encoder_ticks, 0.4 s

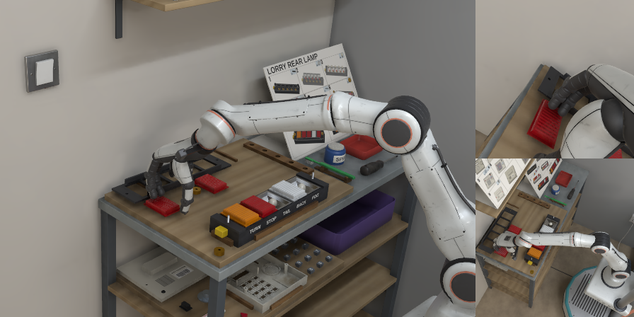R joints -22 29 80 -29 42 19, 757 264 62, 2 1 -100, 100 8 2, 79, tips 22 16 177, 34 116 178, 9 116 178, -14 57 93, -30 55 84. Torso joints 384. Camera -462 1258 969, 63 -63 -45, -68 -73 7
1795,2373,2960,1718,2520,2260,79,22,16,177,34,116,178,9,116,178,-14,57,93,-30,55,84,384

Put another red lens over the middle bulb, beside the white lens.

1801,2411,2912,1725,2528,2244,79,21,16,177,34,116,178,9,117,178,-14,57,93,-30,55,84,384
